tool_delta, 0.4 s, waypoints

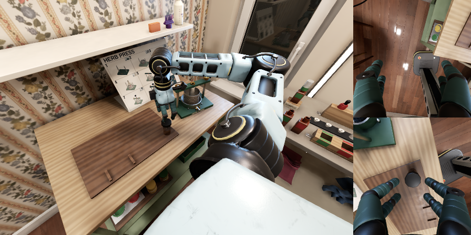R -46 408 412, 1 100 0, 39 0 -92, 49, tips 18 -33 131, 19 33 131, -19 32 131, -19 -33 131. L -412 305 -92, 0 100 0, 56 0 83, 112, tips 19 66 131, 19 -66 131, -19 -66 131, -19 66 131. Base. Head -56 47. Camera 551, 0 73 69, 100 0 0

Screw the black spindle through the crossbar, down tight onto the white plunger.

R499503532500499495499t500500500i500499500m500500500r500499500 L500500500500500500500 B500500500
